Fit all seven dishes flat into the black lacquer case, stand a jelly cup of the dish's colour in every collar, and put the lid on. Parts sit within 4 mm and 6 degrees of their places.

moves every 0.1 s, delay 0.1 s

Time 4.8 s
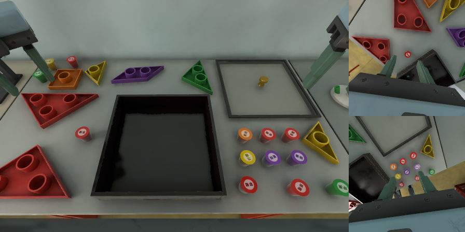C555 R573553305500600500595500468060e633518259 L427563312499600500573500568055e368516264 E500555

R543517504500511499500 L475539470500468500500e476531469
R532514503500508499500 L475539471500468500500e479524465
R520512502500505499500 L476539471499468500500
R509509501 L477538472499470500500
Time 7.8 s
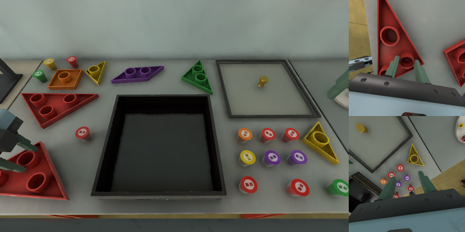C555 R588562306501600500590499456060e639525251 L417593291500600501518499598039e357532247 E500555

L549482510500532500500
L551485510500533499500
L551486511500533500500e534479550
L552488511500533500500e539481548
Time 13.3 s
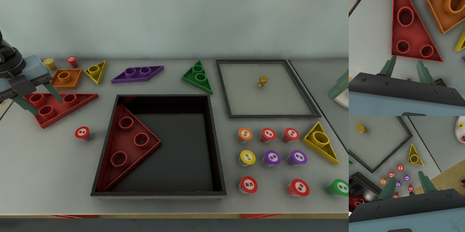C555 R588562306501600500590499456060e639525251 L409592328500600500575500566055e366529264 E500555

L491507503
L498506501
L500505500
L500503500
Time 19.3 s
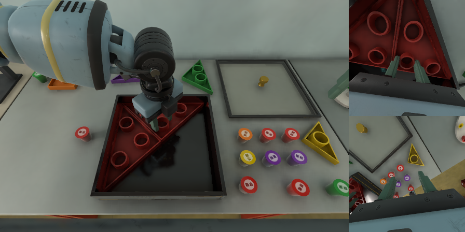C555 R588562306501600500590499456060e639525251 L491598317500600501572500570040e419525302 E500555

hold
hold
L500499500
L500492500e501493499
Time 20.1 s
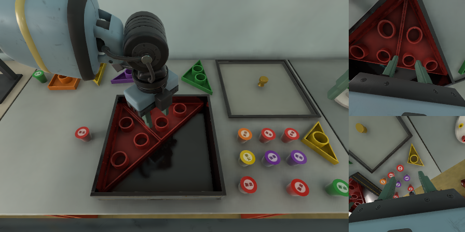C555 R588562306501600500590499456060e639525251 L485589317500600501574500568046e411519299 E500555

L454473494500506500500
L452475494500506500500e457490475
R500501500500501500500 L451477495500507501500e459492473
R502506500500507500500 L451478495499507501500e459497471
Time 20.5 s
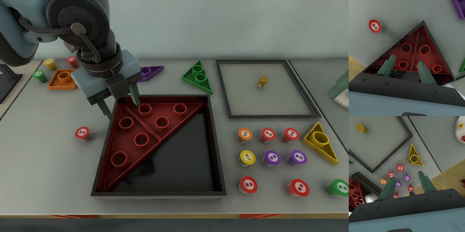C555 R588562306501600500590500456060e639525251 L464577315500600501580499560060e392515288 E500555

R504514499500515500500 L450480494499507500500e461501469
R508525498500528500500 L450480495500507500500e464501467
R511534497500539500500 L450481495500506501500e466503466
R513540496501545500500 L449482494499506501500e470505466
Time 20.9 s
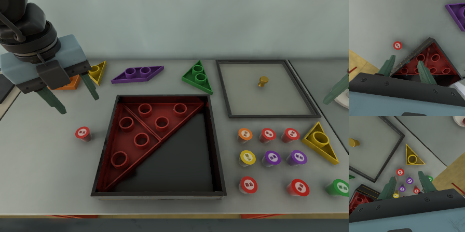C555 R591572305500600500566499425060e641529247 L443569313500600501585500552060e376516274 E500555

R513541497501546500500 L449483494499507501500e471508465
R512538497500543500500 L451485495500507500500e476509467
R510533497500539500495 L455487496500506500500e480509470
R508526498500530500500 L464492496500504501500e486509478
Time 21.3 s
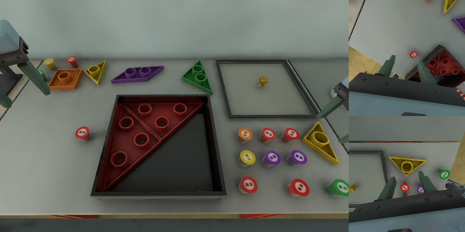C555 R596588304500600500508500400057e643534242 L422562310500600500590499543060e365520260 E500555

R505518499501520500500 L476496497500503501500e491506485
R503511500501510500500 L488502499
R501507499 L496505500
R500504500 L500505501
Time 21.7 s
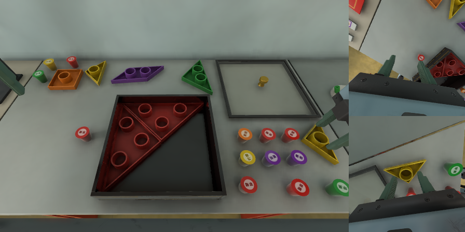C555 R598594304500600501489501401055e643536241 L415562310500600500591500541060e362522256 E500555

R500502500 L500503500
L500501500
hold
R500500500
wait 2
R500501501
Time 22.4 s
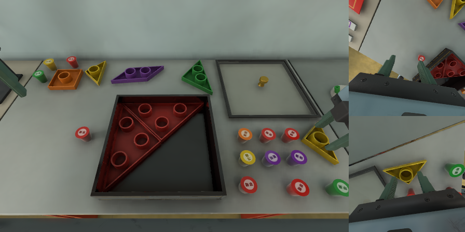C555 R598595304500600501489501401055e643536241 L415563310500600500591500541060e362522256 E500555

R499503503
R499506502500500501500
R500508501
R500507500
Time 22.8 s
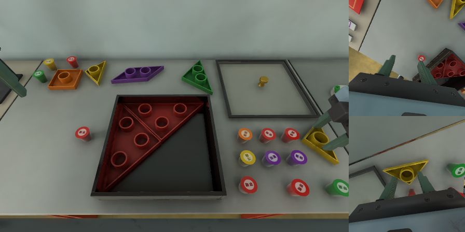C555 R597597304500600501489501401055e643536242 L415563310500600500591500541060e362522256 E500555

R500505500
R500503500
hold
hold
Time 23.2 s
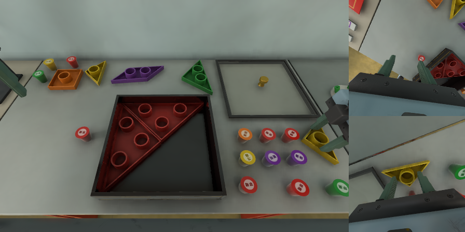C555 R597599304499600501489501401055e643536242 L415563310500600500591500541060e362522256 E500555

R500500500500500500479
hold
hold
hold
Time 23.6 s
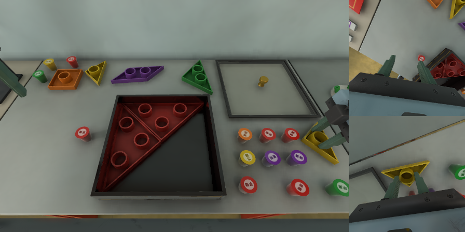C555 R597599304499600501489501401039e643536242 L415563310500600500591500541060e362522256 E500555

R500498500500500500490
R500492500500500500490
R499484500500500500490
R496477501
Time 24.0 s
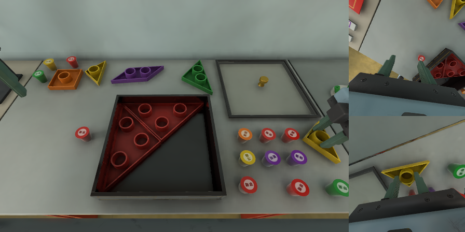C555 R597595304499600501489501401039e643536241 L415563310500600500591500541060e362522256 E500555

R490474502
R475478505500499500500
R460486507500498500500e487486531
R451491509499498500500
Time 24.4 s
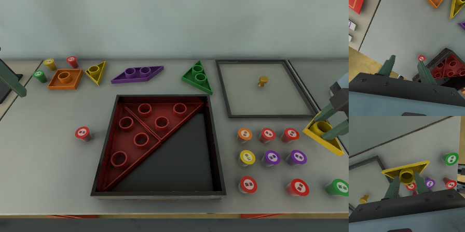C555 R587586306500600501491501400039e640532249 L415563310500600500591500541060e362522256 E500555

R449493509500498500500
R449495509500498500500
R449495509
R449496509500498501500e468489539
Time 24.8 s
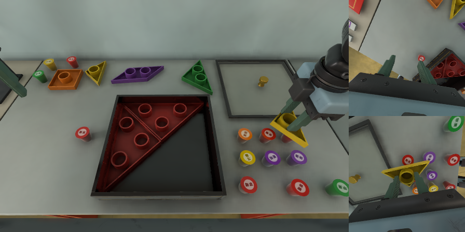C555 R565584311500600500493500400039e630527268 L415563310500600500591500541060e362522256 E500555

R449496509500498501500e465489537
R449496509500498500500e464492535
R449497508500498500500e461494533
R449498509e459494530
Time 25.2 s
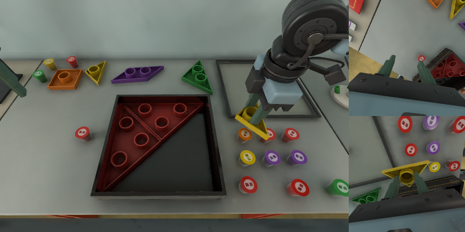C555 R543582315500600500496500400039e614523283 L415563310500600500591500541060e362522256 E500555

R450499509500499501500e457495527
R453499509500498501500
R458500507
R469503505500499500500
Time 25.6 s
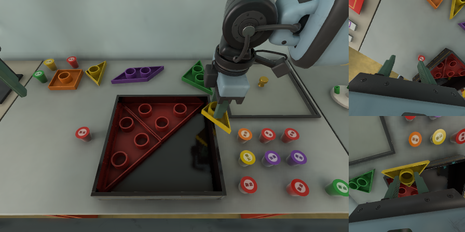C555 R523582318500600500498500400039e596522294 L415563310500600500591500541060e362522256 E500555

R480504504
R491505502
R497505500
R501504500
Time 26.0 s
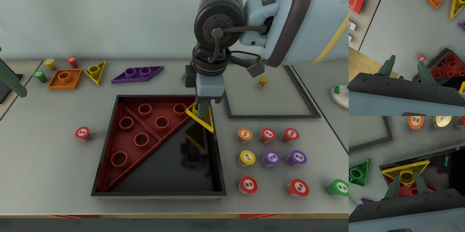C555 R517584319500600500499500400039e591524296 L415563310500600500591500541060e362522256 E500555

R501503500
hold
R500500500
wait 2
R500500501501500500500
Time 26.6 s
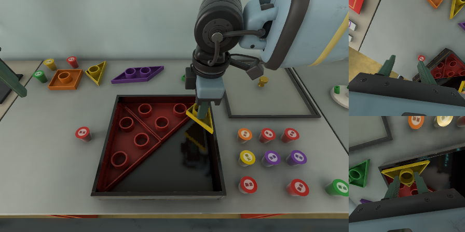C555 R518585319500600500499500400039e591524296 L415563310500600500591500541060e362522256 E500555

R500502501501500501500
R500509501
R500517500
R500522499
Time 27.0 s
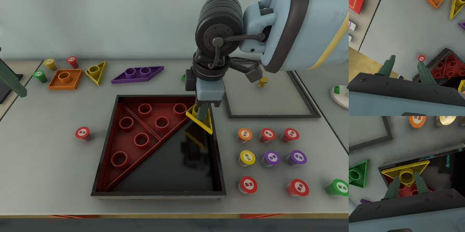C555 R518589320499600501499501400039e592526297 L415563310500600500591500541060e362522256 E500555

R500522499
R501517500
R502511501
R502506501
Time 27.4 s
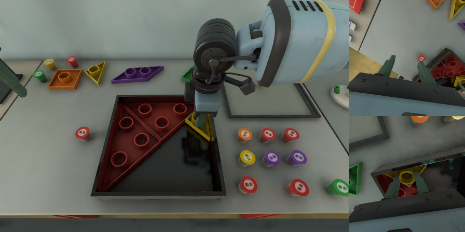C555 R518596320499600501499501400039e592530297 L415563310500600500591500541060e362522256 E500555

R501504500
hold
hold
hold
R500500500500500500510
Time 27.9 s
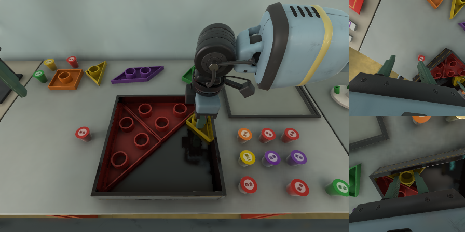C555 R518597320499600501499501400039e592531297 L415563310500600500591500541060e362522256 E500555

R500500500500500500507
hold
hold
R500495500e498494500
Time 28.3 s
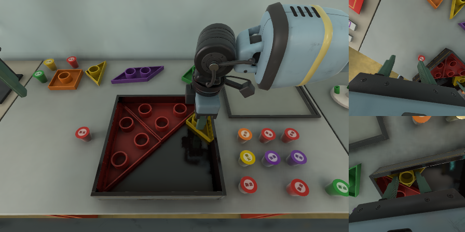C555 R518597320499600501499501400046e592531297 L415563310500600500591500541060e362522256 E500555

R500487500
R500479504500506500500
R501475512500516500500
R503479521500529500503
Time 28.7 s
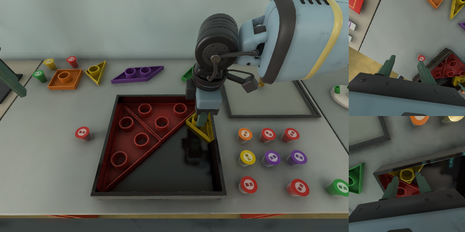C555 R518590321499600501492501400046e592526297 L415563310500600500591500541060e362522256 E500555

R504488530500541500500
R504496534499548500500e489496503
R504500535499550500500e488496503
R504502535500550500500
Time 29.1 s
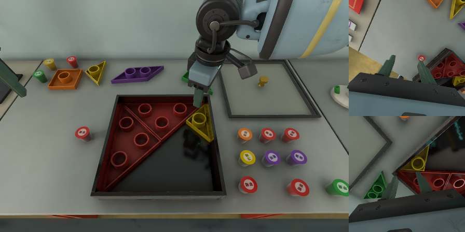C555 R520586334499600501436500423049e588524298 L415563310500600500591500541060e362522256 E500555

R505504535500550500500
R505506535500550500500
R504508535500551500500
R504509534500550500500
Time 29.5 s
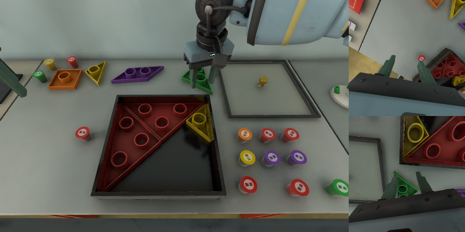C555 R522588349499600501401499488049e581526300 L415563310500600500591500541060e362522256 E500555

R504510533500547500500
R504510528500540499500
R503510520500530499500
R501509512501518500500
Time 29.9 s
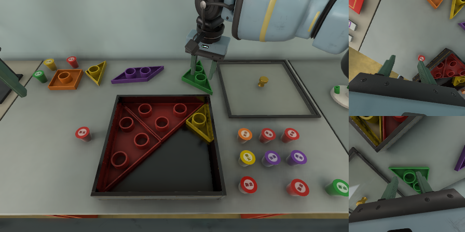C555 R524591362500600500414500551049e571531302 L415563310500600500591500541060e362522256 E500555

R500508505501508500500
R501505502
R500504500
hold
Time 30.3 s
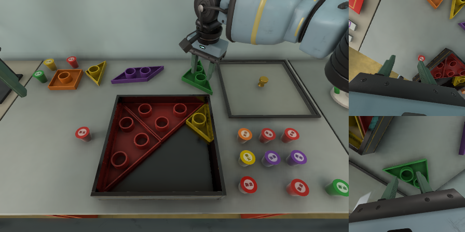C555 R524594364500600501421499561049e570532302 L415563310500600500591500541060e362522256 E500555

R500501500
hold
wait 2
R500504500
R501508501
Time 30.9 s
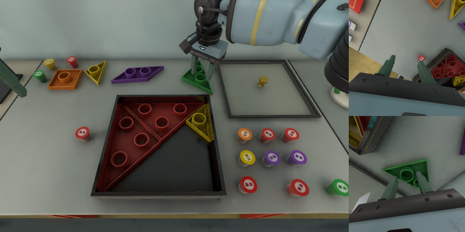C555 R524595364500600501420499560049e570533302 L415563310500600500591500541060e362522256 E500555

R501508501
R500505500500500500485
R500503500
R500501500
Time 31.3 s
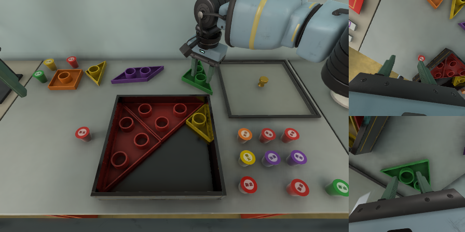C555 R524598365500600501420499560040e570534302 L415563310500600500591500541060e362522256 E500555

hold
R500499500500500500490
R500492500500500500490
R500483498500498500490
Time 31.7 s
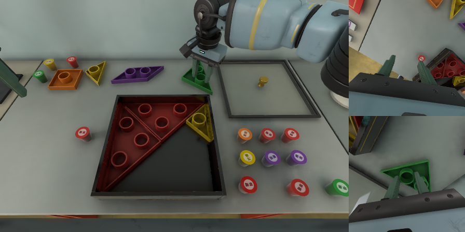C555 R524598365500600501420499560039e570533302 L415563310500600500591500541060e362522256 E500555

R499473486500488500500e512480498
R497468473500477500500e523474495
R497471461500468500500e529476492
R496478453500462500500e530481491
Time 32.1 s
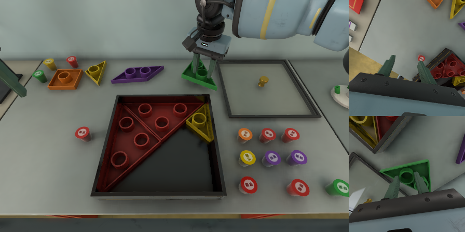C555 R524586357500600501408499540039e579524300 L415563310500600500591500541060e362523256 E500555

R495486448499458500500
R495489447499457500500
R495493447499457500500
R495495447500456500500
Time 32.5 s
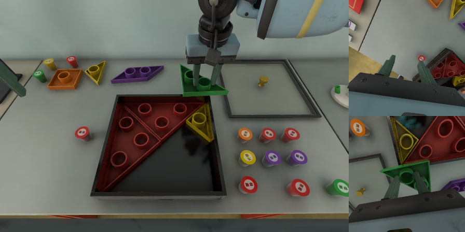C555 R522580335500600501402501480039e590519296 L415563310500600500591500541060e362522256 E500555

R495497446500456500500
R495498446499456500500e511496495
R495500446499456500500e507495496
R495501447500456500500
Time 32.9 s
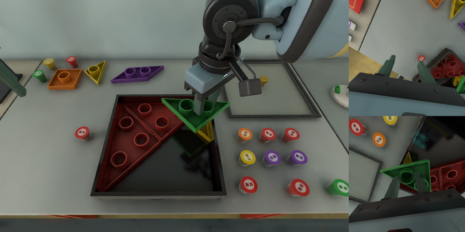C555 R519580312500600501435501424039e595518294 L415563310500600500591500541060e362522256 E500555

R495503449500458500500
R495504454499463500500
R496506466499472500500
R497507478499482500500
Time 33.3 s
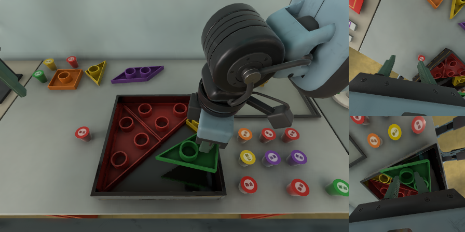C555 R517581293500600501482501402039e594519294 L415563310500600500591500541060e362522256 E500555

R499507489499491500500
R500506496
R500504500
hold
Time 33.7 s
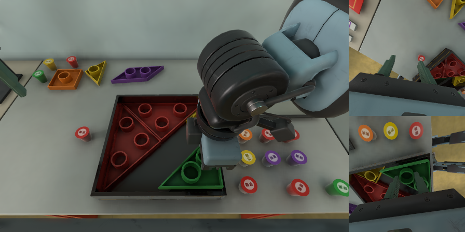C555 R517584287500600500499500400039e593521295 L415563310500600500591500541060e362522256 E500555

R500501500
hold
R500500500
hold
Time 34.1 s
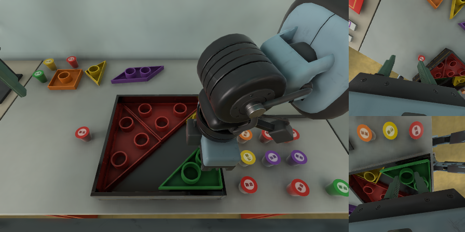C555 R517584287500600500499500400039e593521295 L415563310500600500591500541060e362522256 E500555

hold
R499500501
R499502501
R500510501
R500518500
R500523499e497511503
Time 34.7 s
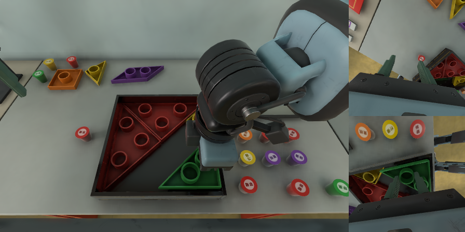C555 R517589287500600500499500400039e593524296 L415563310500600500591500541060e362522256 E500555

R500523499e499510503
R501517498e499507502
R502510498
R502505499
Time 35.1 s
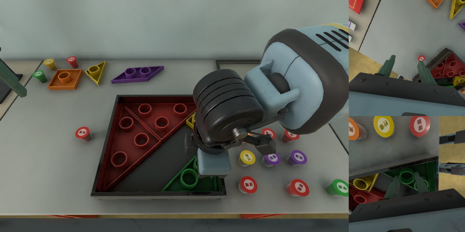C555 R517596287500600501499501400039e592527297 L415563310500600500591500541060e362522256 E500555

R501503499
hold
hold
hold
R500500500500500500510
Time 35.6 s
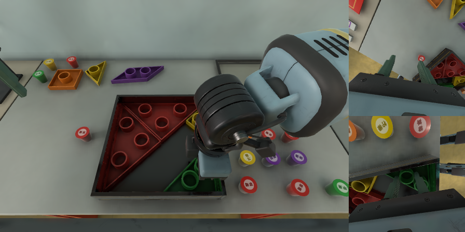C555 R517597287500600500499500400039e592528297 L415563310500600500591500541060e362522256 E500555

R500500500500500500507
hold
hold
R500496500
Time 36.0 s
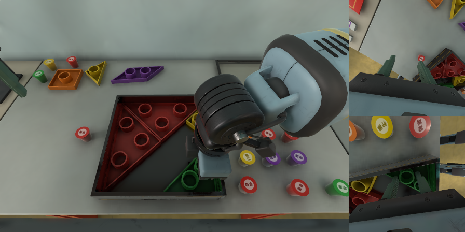C555 R517597287500600500499500400046e592528297 L415563310500600500591500541060e362522256 E500555

R500487500
R505477502500498500500 L503502503500501500500
R513470505500494500500 L508504509
R524469508500489500514 L516508519500503500500
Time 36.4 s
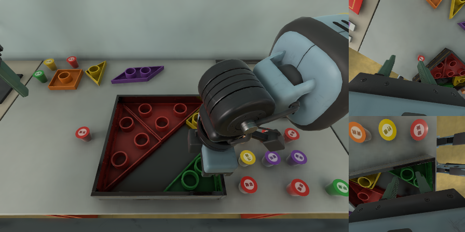C555 R519590287500600501501501400046e594525296 L416564311500600500592500540060e363522256 E500555

R535472511500484500500 L524513530500504500500
R541476512500482500500 L530516537500505500500
R542478512500481500500e540496472 L532517539500506500500e529496539
R541480512500481499500e536498471 L532517540500506500500e532495539
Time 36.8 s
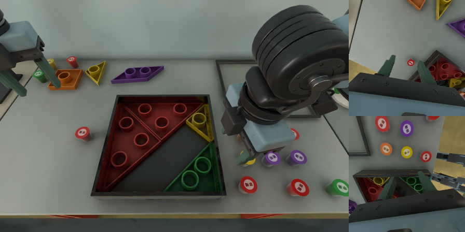C555 R536577292500600500528500404060e613521283 L428570326500600500594501533060e373520273 E500555

R541482513500481499500e532501472 L532518540501506500500
R542483513500480500500e531503470 L533518540501506500500
R542483513500480500500 L532518540500506500500
R542485512500481499500 L532518540501506500500
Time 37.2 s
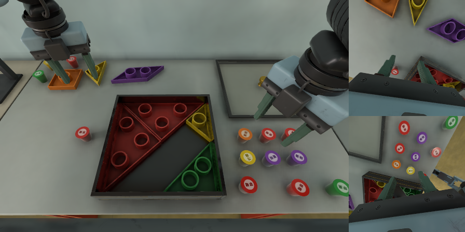C555 R554569297499600500555500416060e627522270 L442578343499600499597501524060e389521288 E500555

R541486512501481499500 L532519540501506500500
R541486512501481500500 L532519540501506500500
R542487512500481500500 L532519540501505500500
R540488512500481499500 L531518538501505500500
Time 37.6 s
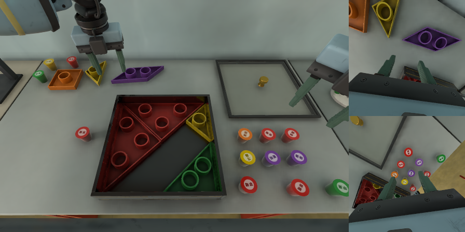C555 R572563302499600500576501435060e635525259 L456586360499600500599501516060e410527300 E500555

R538490512500482499500 L529518535501505500500
R532493510500485499500e508501485 L523516530501505499540
R524496507500488500500 L516514522500503500540
R515499504500492500500 L509511513500502500540
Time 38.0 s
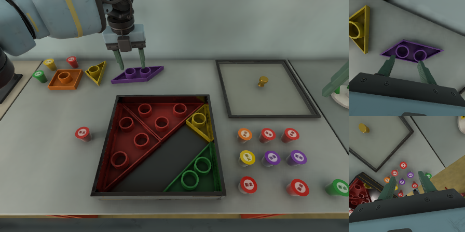C555 R586560306499600500589501454060e638527253 L467593372499600500600501509060e431534305 E500555

R507504502 L504508506501501500540
R502505500 L500505502501500500540
R499504500 L499503501501500500540
R499503500 L500502500500500500528
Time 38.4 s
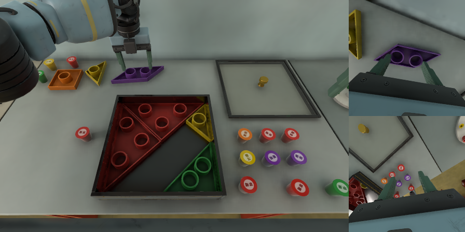C555 R588561306500600500590500456060e639527252 L468596374499600500600501508089e434536305 E500555

L500501500
R500500500
hold
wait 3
L500505500
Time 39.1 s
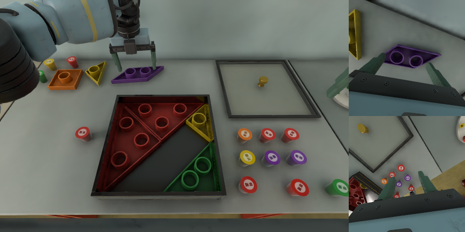C555 R588562307500600500590500456060e639528252 L468596374499600500600501508110e434536305 E500555

L500510499
L500510499
L499506500
hold
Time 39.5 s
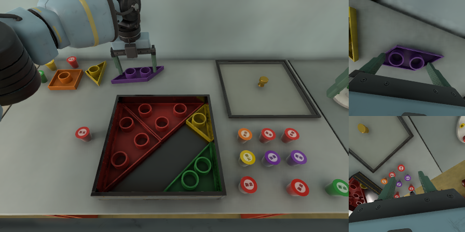C555 R588562307500600500590500456060e639528252 L468599374499600500600501508110e434538305 E500555

hold
L501500500500500500479
hold
L500500500
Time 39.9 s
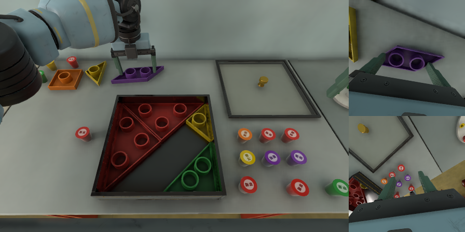C555 R588562307500600500590500456060e639528252 L468600374499600500600501508094e434538305 E500555

hold
L500498500500500500490
L500492497500500500490
L501484493500500500490
